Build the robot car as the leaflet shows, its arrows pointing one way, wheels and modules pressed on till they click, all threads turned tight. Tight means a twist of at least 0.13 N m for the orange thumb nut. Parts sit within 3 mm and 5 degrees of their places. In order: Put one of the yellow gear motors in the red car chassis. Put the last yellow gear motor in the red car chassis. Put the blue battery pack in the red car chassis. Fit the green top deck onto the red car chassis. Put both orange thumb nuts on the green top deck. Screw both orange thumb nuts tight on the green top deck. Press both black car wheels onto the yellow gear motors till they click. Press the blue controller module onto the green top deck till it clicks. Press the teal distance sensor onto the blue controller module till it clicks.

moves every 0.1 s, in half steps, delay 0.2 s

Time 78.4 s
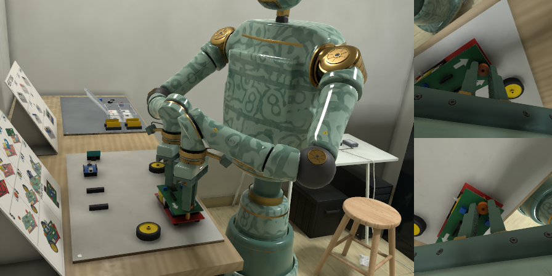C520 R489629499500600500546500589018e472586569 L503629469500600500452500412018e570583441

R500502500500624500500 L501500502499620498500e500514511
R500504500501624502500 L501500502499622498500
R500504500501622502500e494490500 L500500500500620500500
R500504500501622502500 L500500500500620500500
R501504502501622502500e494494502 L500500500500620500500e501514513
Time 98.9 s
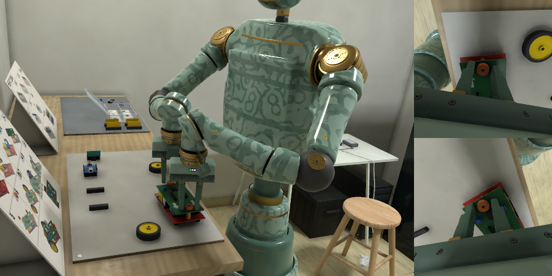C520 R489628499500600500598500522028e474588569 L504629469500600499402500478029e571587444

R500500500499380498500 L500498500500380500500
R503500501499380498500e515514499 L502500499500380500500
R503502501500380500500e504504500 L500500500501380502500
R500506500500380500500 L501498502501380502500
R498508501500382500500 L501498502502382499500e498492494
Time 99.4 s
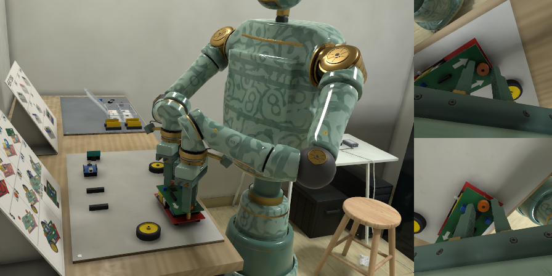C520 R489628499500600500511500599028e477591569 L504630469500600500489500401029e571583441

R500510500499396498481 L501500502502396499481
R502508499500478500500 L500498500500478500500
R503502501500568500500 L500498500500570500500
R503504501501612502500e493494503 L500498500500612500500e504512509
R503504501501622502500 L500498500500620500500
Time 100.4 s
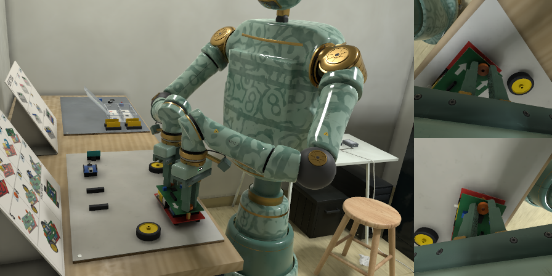C520 R489630499500600501573500568019e475590569 L503630469500600500426500433019e571585443

R502504499499622503500 L501498502500620500500
R500504500501624502500e496496501 L501498502500620500500e502514510
R500504500501622502500 L500500500499620498500
R500504500501622502500e496494500 L500500500499620498500e500512511
R500504500501622502500 L500498500499620498500
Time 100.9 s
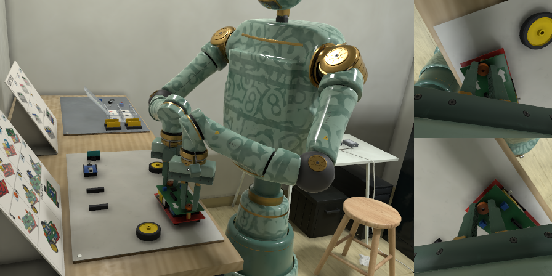C520 R489630499501600500597499474019e473588569 L504630469499600500404499527019e571587444

R500504500501622504500e496494500 L501498502499620498500e500512511
R498504501501614504500 L500500500500612500500
R498504501501572502500 L500500500500570500500
R498504501501528502500
hold
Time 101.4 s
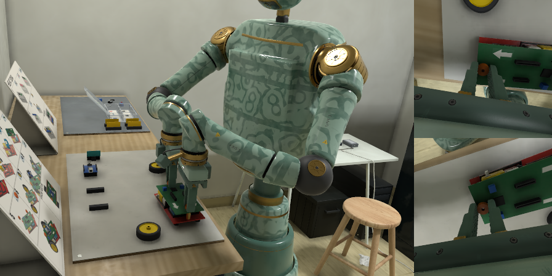C520 R489630499500600500525500403019e471586569 L504630469499600500476499597019e572591447

hold
R498494501500452500510e504504500 L501498502500450500510
R498488501500402500500 L501498502500402500500
R500486500499382498500 L500498500498382501500e496490491
R500494500499380498500 L502500499500380500500
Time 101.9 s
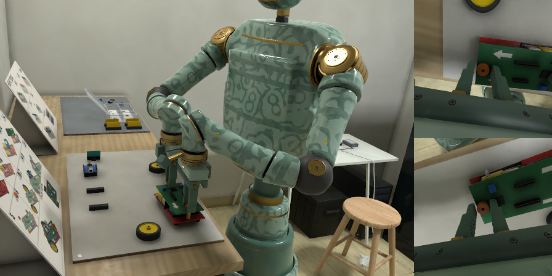C520 R489629499500600500543500410029e471586569 L503630469499600500457499590029e572590447

R500498500500378500500e513514499 L502500499500378500500
R500498500500380500500 L500498500500378500500
R501500502499380498500 L501498502500380500500e497490493
R500500500499380498500 L500498500500380500500
R500500500500378500500e515512499 L500500500500380500500
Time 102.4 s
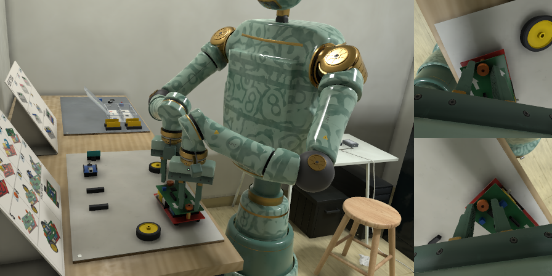C520 R489628499500600500600500499029e473588569 L504629469500600499400500501029e571587444

R500500500500380500500 L500500500501380502500
R500500500499382498500e513512499 L501500502501380502500e500494494
R500498500499378498500 L503498501500378500500
R501502502500380500500e500500500 L501498502500380500500
R502506499500380500500 L500498500501380502500
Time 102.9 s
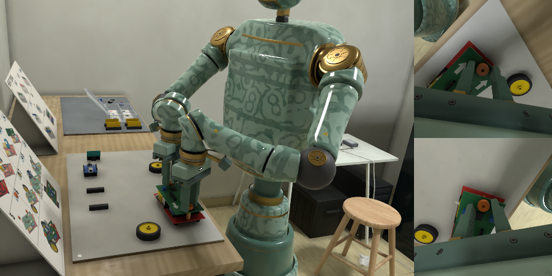C520 R489628499500600500534499594029e477591569 L504630469500600500466500406029e570584441

R500510500499380498500 L500500500501380502500e500494496
R500510500499396498481 L502500499500396500481
R501506502498480501500 L501500502500480500500
R501502502499570503500 L500498500500570500500
R501502502501612502500e492494501 L501500502502612499500e503512507
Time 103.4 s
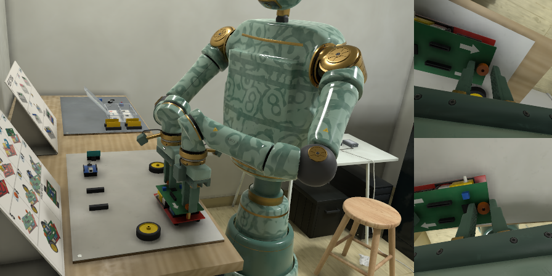C520 R489630499500600500449500586018e479593569 L504630469500600500551499414018e570582440

R501502502500622500500 L501500502502620499500
R501502502500622500500e494496500 L501500502500620500500e502514510
R501502502501622502500 L501500502500620500500
R501502502501624502500e494494500 L501500502499622498500e502512510
R500502500501622502500 L501500502499620498500
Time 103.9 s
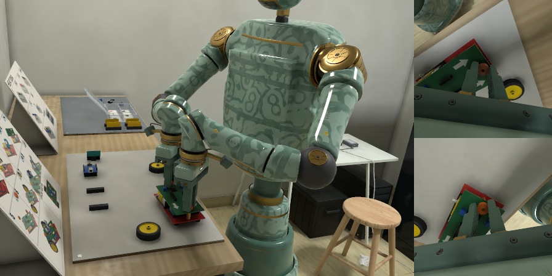C520 R489630499500600500547500588018e476591569 L504630469500600500452500412018e571584442

R500502500500622500500e494494500 L501500502499620498500
R500502500501618502500 L501500502500616500500
R500500500500468500500 L500500500500470500500
L502500499500422500500
hold
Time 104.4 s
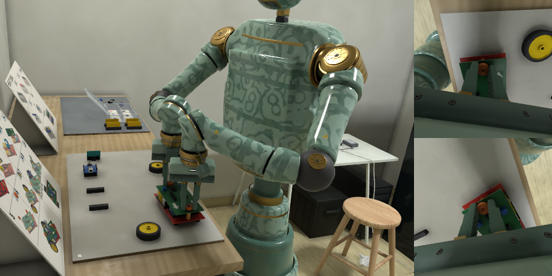C520 R488630499500600500596500526018e474589569 L504630469500600499403500474018e571586443

hold
hold
R503500501500526500500 L500500500500522500500
R503500501500548500500 L500500500500544500500e503508507
R500500500500538500500 L503500501500536500500
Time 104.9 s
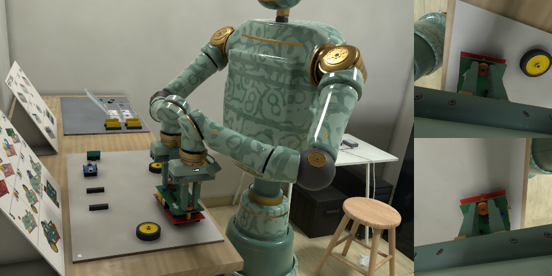C520 R489630499500600500591500541017e474589569 L504630469500600500408500461018e571585443

L503500501500516500500
hold
hold
R498500501500524500500
R498500501500542500500e500502500
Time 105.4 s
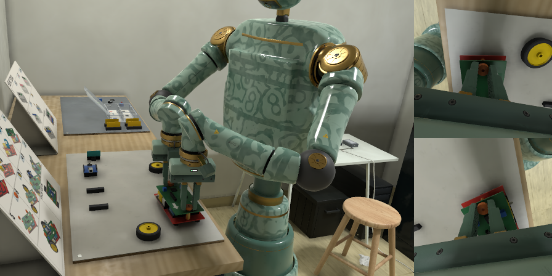C520 R489630499500600500598500521018e474588569 L503630468499600499402499479018e571586443

R498500501501532502500
hold
hold
R497500499500504500510 L503500501500502500510
R497500499500504500508 L503500501500502500508
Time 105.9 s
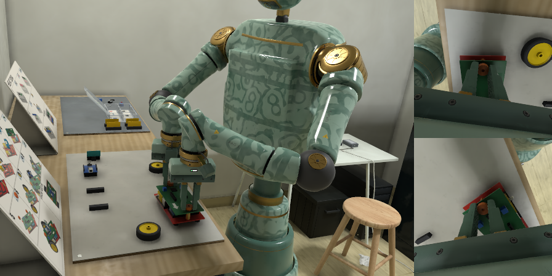C520 R489630499500600500600500502018e474588569 L503630468499600499402499479018e571586443

hold
L501498502
R503498501
hold
hold
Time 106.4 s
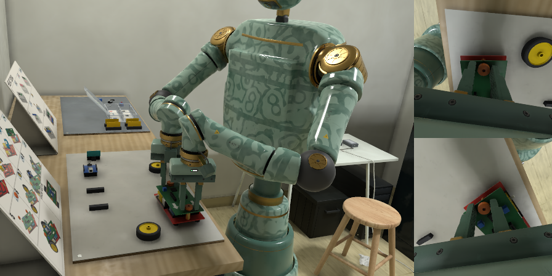C520 R489630499500600500600500501026e474588569 L504630469499600499402499480026e571586443

hold
R499480503 L500482500
R497462508504500500540 L503462497
R487464533517502500540 L514446482
R478478562533502498540 L524444467
R471498582544504498522 L527456464
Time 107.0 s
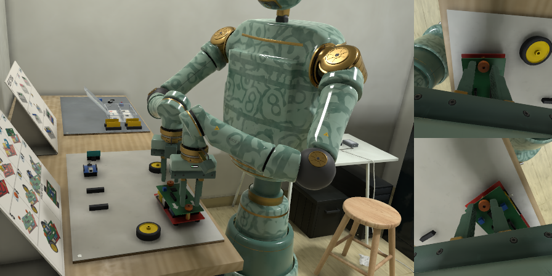C520 R488625500500600503600500501040e469583569 L504624468499600499402499480026e571582440

R465514593551506498500 L523474470
R462520598554506496500e466438500 L513488482
R464520597552506497500e473440495 L504496494
R466518592551504498500e481450490
R468516585547504499500e489464489
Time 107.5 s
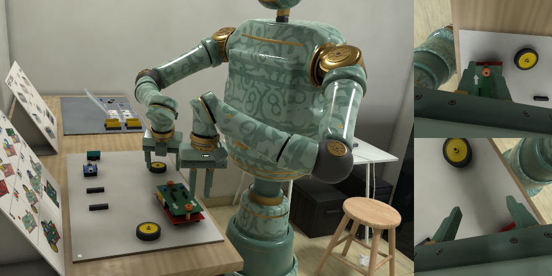C520 R480627523503590544600499497078e459567569 L509616461499600499402499480026e576576434

R477512562537504501500e497474486
R484508542523502500500e499482487
R491504523513500499500
R498500507504500500500
hold
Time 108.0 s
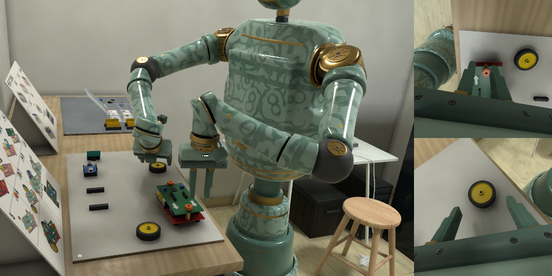C520 R474631540505572569600500494078e458561567 L509616460499600499402499480026e576576434

hold
R504512511
R506526521
R505532530
R504530533498500501500
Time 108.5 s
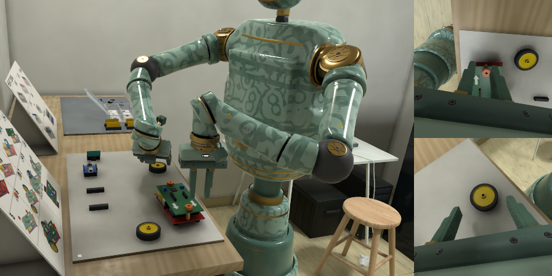C520 R474632541504571571600500494078e458561567 L509616461499600499402499480026e576576434

R504528528
R502522523
R503512514
hold
hold
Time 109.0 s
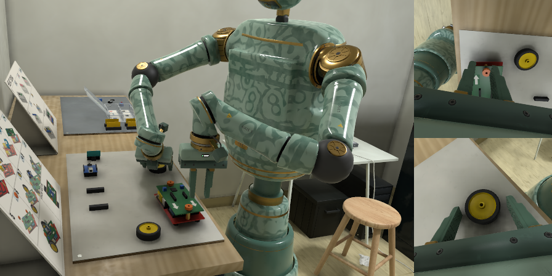C520 R474640548504571570600500494078e458567573 L509616461499600499402499480026e576576434

R500500500500500500460
R500500500500500500460
R500500500500500500460
R501498502500500500490
R501498502500500500490
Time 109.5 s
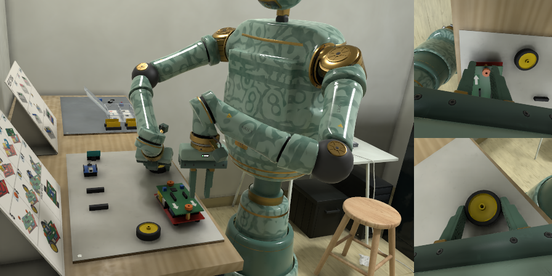C520 R474640549504571570600500494059e458567574 L509616461499600499402499480026e576576434

R500500500500500500490
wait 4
R503480501 L483500500488498496540
R499460503 L464504501476496492540
R488442513 L439506504461494487540e401480533
R478430527 L419508505447494484519e370460552
